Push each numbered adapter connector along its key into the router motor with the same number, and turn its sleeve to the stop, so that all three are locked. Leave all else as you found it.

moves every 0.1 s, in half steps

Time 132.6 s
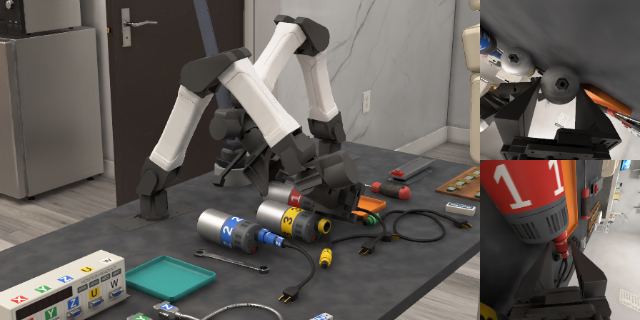C517 R556654665560552561533415541035 L514653687549556433555539573065

R495508502506500501466
hold
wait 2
R486506518509498508500 L506488502498500499500
R469496548517492516500 L519506512507498494500
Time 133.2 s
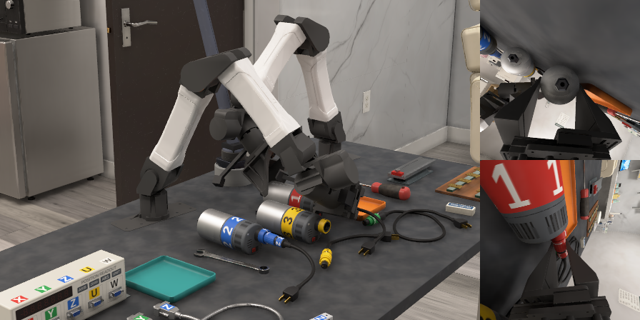C517 R556654665560552562532414540021 L514653687549556433556539573065

R439488583530486530500 L549526523516496483500
R402484617550482552500 L594546534528490466500
R367474648569478573500 L634562548538486451500
R333458677589476592500 L675576564550482434500
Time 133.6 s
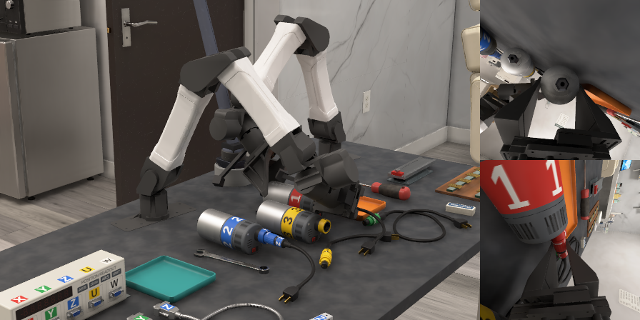C517 R555654667558553562534415541021 L515654687549557434555538574065

R315448693603476605500 L698582572556478426500
R308440699610476610500 L711584577560478421500
R311434698611476611500 L717582578561478417500
R309434697611478613500 L715580577
R310440691600478612500 L700574571556480424500
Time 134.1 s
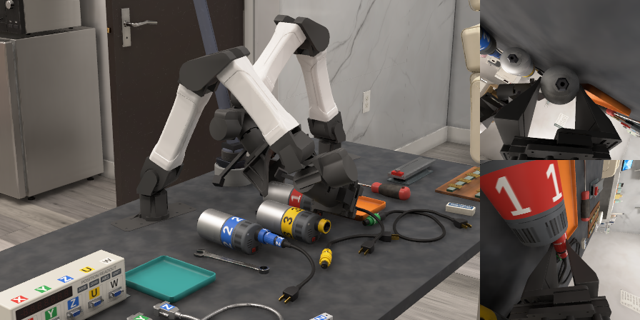C517 R553655668555554563536416541021 L517655688550558436555536575065

R310450680580476613500 L680568562550482430500
R321464658556474609500 L651560549540486441500
R338480631528474601500 L613548535530490454500
R365492597508478588500 L577532524520494467500
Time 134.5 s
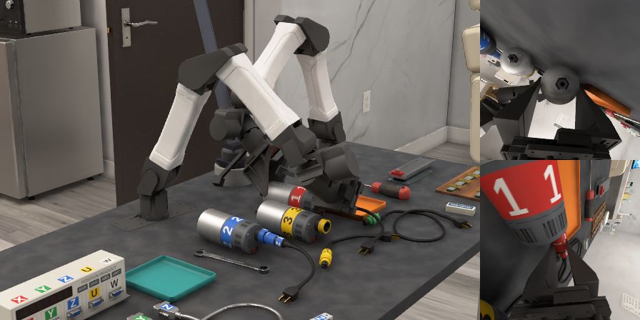C517 R553655668553561558539421547021 L516655688550557435555537575065

R402498562488486569500 L542520518512498481500
R441500531478492547500 L516502509504500491500
R485492504470496524500 L498484499494502498500
R508488492470498509500 L492476494491502501500
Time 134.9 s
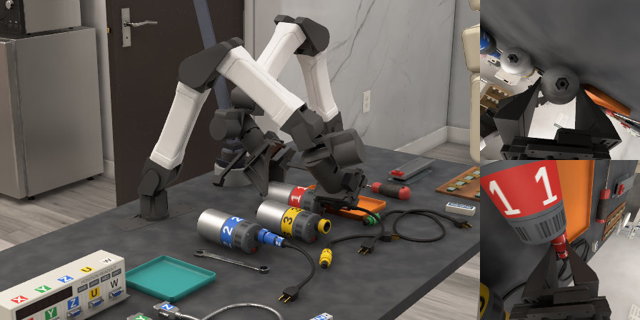C517 R554654667547575547545434560021 L515653687549556434555539574065

R508488491 L493476497
R508488492485500500500 L493476497493502501500
L498478495
hold
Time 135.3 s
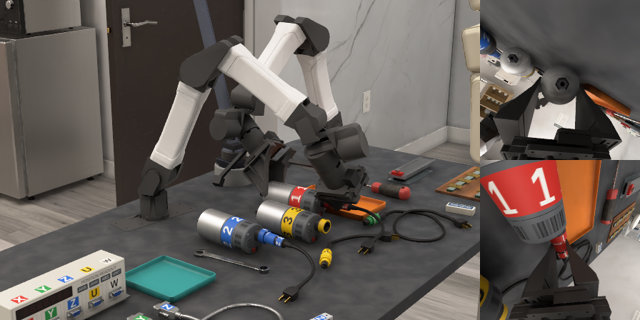C517 R555654667545579542547439564021 L514653687549556433555540574065

hold
R505488493493498497513
hold
R506486496493498497500
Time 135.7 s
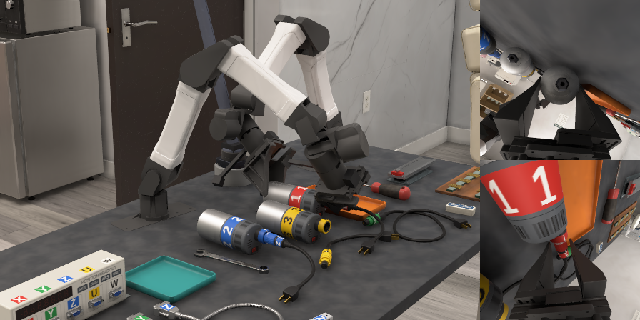C517 R555654666544579542547440565034 L514653687549556433555540574065

hold
R516478498499502487500
R532462496512506468500
R541454496522508453500
R537450496531512444500
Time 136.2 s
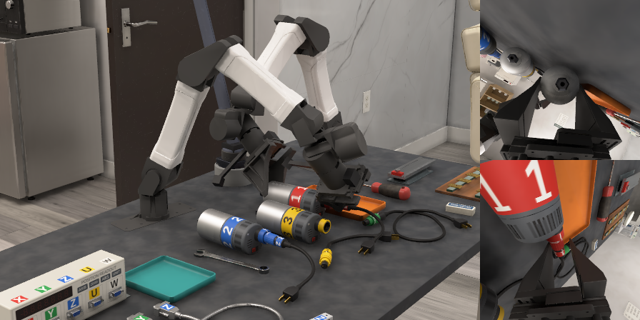C517 R557653666552574544543433561034 L514653687549556433555540574065

R524456495534512447500
R516464494531512452500
R507470499525510463500
R499480502518506473500
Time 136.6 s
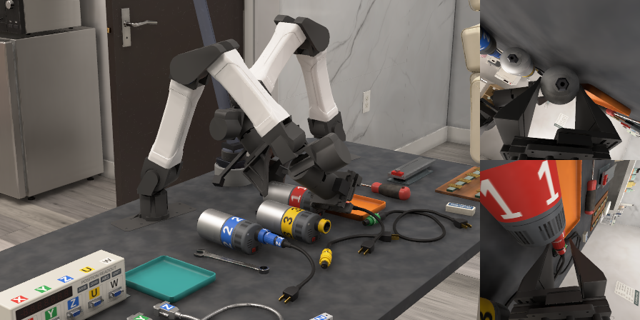C517 R556654665565558549536420548034 L514653687549556433555540574065

R497482503512504481500
R500480500
hold
hold
